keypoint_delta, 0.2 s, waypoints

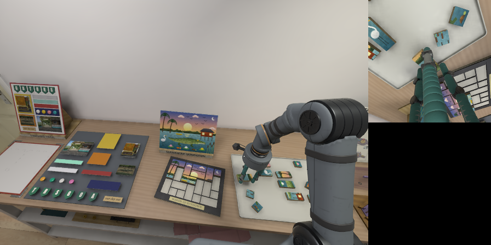R 292 716 400, 0 100 0, 3 0 -100, 49. Base. Camera 776, 0 67 74, 100 0 0

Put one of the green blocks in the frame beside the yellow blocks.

R450487495483500493517500507 B500500500
